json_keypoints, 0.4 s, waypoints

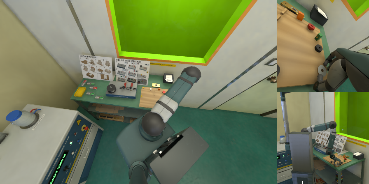R 163 -380 858, 0 -1 -100, 23 -97 1, 19, tips 17 23 107, 17 71 108, 6 43 74. Base. Head -35 56. Camera -2 132 1797, 46 -32 -83, -57 -82 0
{"arm": {"points": [162.9, -379.6, 978.0, 158.1, -361.2, 857.9, 167.1, -399.4, 858.1], "thumb": [16.8, 22.9, 106.7], "index": [16.7, 71.2, 107.6], "middle": [6.3, 43.2, 73.8]}, "base": [0.0, 0.0, 0.000], "head": [-0.609, 0.976]}

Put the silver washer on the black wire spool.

{"arm": {"points": [162.9, -378.4, 976.7, 157.8, -359.2, 856.7, 166.9, -398.0, 856.7], "thumb": [16.8, 19.1, 106.7], "index": [17.3, 63.6, 107.4], "middle": [6.4, 43.2, 73.9]}}
